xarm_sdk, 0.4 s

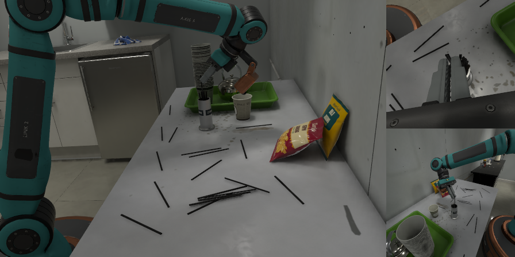R 417 511 180, -71 0 -71, 0 100 0, 4. Camera 857 -414 431, -44 81 -38, 89 44 -11
arm.set_servo_cartesian([416.5, 510.8, 179.9, -179.8, -44.9, 180.0])
arm.set_gripper_position(32)

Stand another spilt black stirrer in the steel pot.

arm.set_servo_cartesian([416.5, 510.3, 149.7, -179.7, -44.9, 179.9])
arm.set_gripper_position(155)
